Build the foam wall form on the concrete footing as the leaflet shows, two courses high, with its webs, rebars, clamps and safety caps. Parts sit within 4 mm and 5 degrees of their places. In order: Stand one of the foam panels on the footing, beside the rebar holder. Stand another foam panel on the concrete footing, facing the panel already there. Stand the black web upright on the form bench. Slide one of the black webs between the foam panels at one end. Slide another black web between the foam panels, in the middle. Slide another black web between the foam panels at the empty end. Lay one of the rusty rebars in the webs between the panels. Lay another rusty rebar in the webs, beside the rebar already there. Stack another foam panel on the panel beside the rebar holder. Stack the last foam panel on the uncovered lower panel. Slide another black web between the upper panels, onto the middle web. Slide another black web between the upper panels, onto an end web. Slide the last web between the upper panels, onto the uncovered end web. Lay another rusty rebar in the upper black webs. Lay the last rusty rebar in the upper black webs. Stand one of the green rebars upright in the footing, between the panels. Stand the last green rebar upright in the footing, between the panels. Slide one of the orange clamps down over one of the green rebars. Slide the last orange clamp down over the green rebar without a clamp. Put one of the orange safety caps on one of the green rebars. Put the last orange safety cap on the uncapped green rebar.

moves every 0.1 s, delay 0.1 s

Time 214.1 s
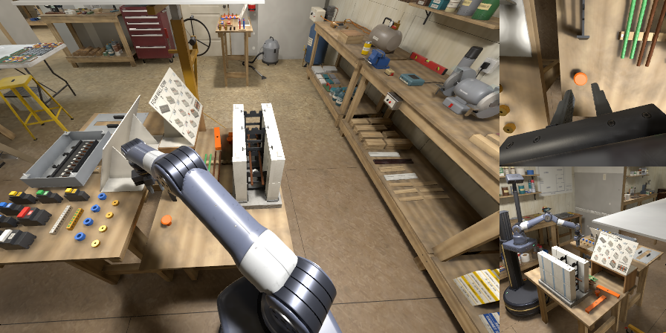C547 R401676379500600500592500538032e462586329 E480547

B516556451
B515551456
B513546460
B511540465
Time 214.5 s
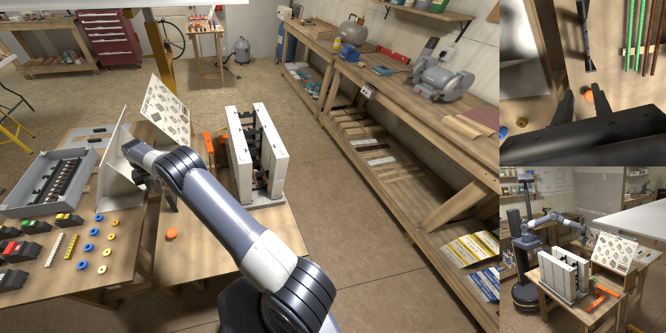C547 R401676379500600500592500538032e461585330 E480547

B509533472
B507525479
B505518484
B502510491
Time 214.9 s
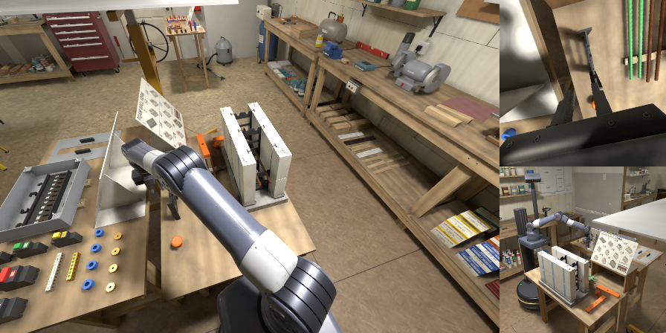C547 R402676379500600500592500538032e463585329 E480547

hold
hold
hold
hold
